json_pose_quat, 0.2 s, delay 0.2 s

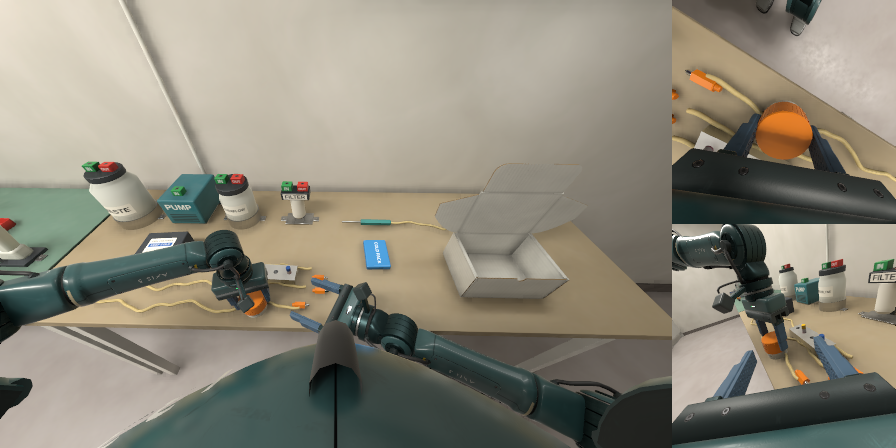R 353 66 108, 43 89 -14, 90 -43 1, 80. L 382 215 40, 0 0 -100, -29 96 0, 63. Base. Head 0 45. Camera 110 0 588, 71 0 -70, 0 -100 0
{"right": {"position": [0.353, 0.066, 0.108], "rotation": [0.347, -0.636, -0.407, -0.557], "gripper": 0.080}, "left": {"position": [0.382, 0.215, 0.040], "rotation": [0.001, -0.145, 0.989, -0.001], "gripper": 0.063}, "base": [0.000, 0.000, 0.000], "head": [-0.001, 0.781]}

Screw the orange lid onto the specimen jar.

{"left": {"position": [0.382, 0.216, 0.036], "rotation": [-0.001, 0.148, 0.989, -0.002], "gripper": 0.079}, "head": [-0.003, 0.781]}
